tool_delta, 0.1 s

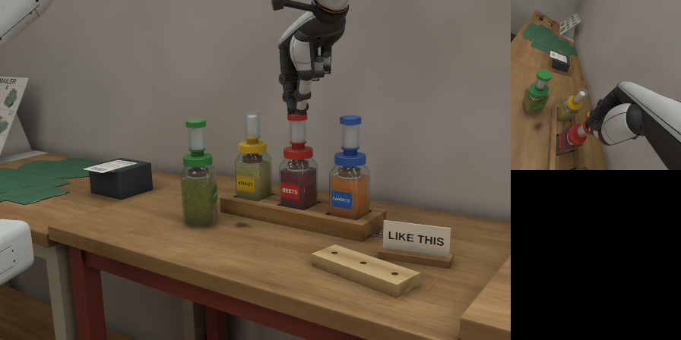R 82 152 1152, -1 100 9, -32 -9 94, 0, tips 22 61 175, 34 73 178, 9 73 177, -14 58 85, -30 57 76. Base. Camera 393, -1 24 97, 100 3 0

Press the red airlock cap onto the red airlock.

R502498533500501499500t501508498i498495498m500496498r500501496l500501497 B500500500
